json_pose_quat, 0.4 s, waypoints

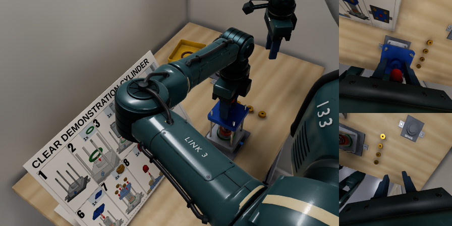R 372 -362 182, 1 1 -100, 65 -76 0, 36. L 363 -125 147, 1 0 -100, 11 -99 0, 44. Base. Camera 88 381 794, 46 -47 -76, -76 -64 -6
{"right": {"position": [0.372, -0.362, 0.182], "rotation": [0.001, -0.939, -0.344, -0.004], "gripper": 0.036}, "left": {"position": [0.363, -0.125, 0.147], "rotation": [0.000, 0.998, 0.057, 0.004], "gripper": 0.044}, "base": [0.000, 0.000, 0.000]}

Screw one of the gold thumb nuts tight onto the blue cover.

{"right": {"position": [0.373, -0.360, 0.182]}, "left": {"position": [0.362, -0.116, 0.272], "rotation": [0.001, 1.000, 0.027, 0.005]}}
